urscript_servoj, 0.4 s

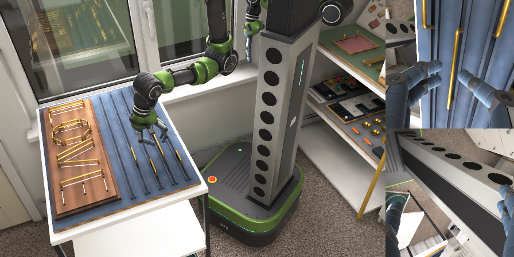R joints 0 -51 143 -160 92 3, 65 -145 910, -65 27 -71, -76 -20 62, 126, tips 0 -75 146, 12 74 147, -12 74 147. L joints 82 -14 120 8 -85 158, 116 502 853, -16 -26 -95, 48 82 -30, 21, tips 0 20 146, 12 -18 147, -12 -18 147. Torso joints 661. Base. Camera -614 1145 1754, 49 -56 -67, -78 -62 -5
servoj([-0.0082, -0.8891, 2.4988, -2.7991, 1.6093, 0.0481]) # right
rq_move(0) # right
set_thumb([0.000, -0.075, 0.146]) # right
set_index([0.012, 0.074, 0.147]) # right
set_middle([-0.012, 0.074, 0.147]) # right
servoj([1.4388, -0.2505, 2.0956, 0.1467, -1.4845, 2.7547]) # left
rq_move(213) # left
set_thumb([0.000, 0.020, 0.146]) # left
set_index([0.012, -0.018, 0.147]) # left
set_middle([-0.012, -0.018, 0.147]) # left
set_torso([0.661])
set_base([0.000, 0.000, 0.0000])

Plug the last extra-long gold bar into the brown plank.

servoj([1.4263, -0.2593, 2.0564, 0.1431, -1.4360, 2.7596]) # left
rq_move(247) # left
set_thumb([0.000, 0.011, 0.146]) # left
set_index([0.012, -0.008, 0.147]) # left
set_middle([-0.012, -0.010, 0.147]) # left
set_base([0.000, 0.000, -0.0003])
